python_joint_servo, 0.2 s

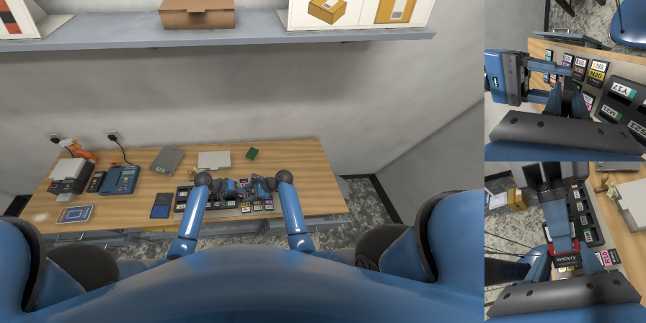R joints -3 -6 103 45 -92 97, 397 -39 177, 0 71 -71, 100 0 0, 54. L joints -13 -5 103 44 -87 15, 398 -19 188, -1 -71 -70, 0 70 -71, 18. Torso joints 835. Base. Camera 100 -4 947, 54 -3 -84, -6 -100 0
right.servo_j([-0.058, -0.110, 1.799, 0.785, -1.612, 1.696])
right.gripper.move(0.054)
left.servo_j([-0.235, -0.080, 1.801, 0.765, -1.518, 0.271])
left.gripper.move(0.018)
torso.move(0.835)
base.move(0.000, 0.000, 0.000)

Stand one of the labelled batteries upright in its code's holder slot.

right.gripper.move(0.061)
left.servo_j([-0.236, -0.080, 1.802, 0.764, -1.519, 0.272])
left.gripper.move(0.014)
